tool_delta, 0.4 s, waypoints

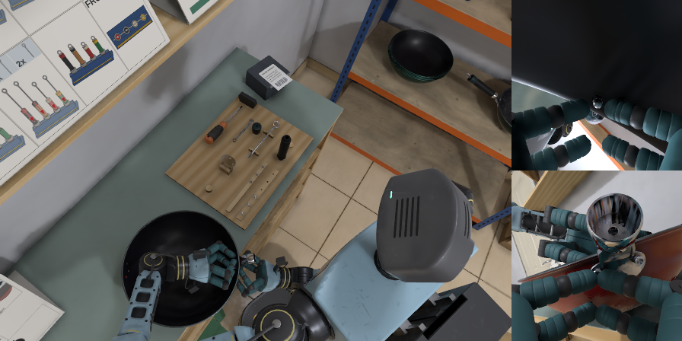R 26 1027 218, -95 -31 1, -9 32 94, 0, tips 19 -7 109, 19 8 109, -19 6 110, -19 -7 114. L 38 994 235, 97 21 14, -24 51 83, 11, tips 19 14 109, 19 -13 109, -19 -13 108, -19 13 109. Base. Camera 1090, 8 88 46, 100 -9 0

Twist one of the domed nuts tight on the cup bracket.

R500500500t500503498i500494496m500498499r500502499 L500507496488494467502t500502501i500500500m500500499r500501500 B500500500
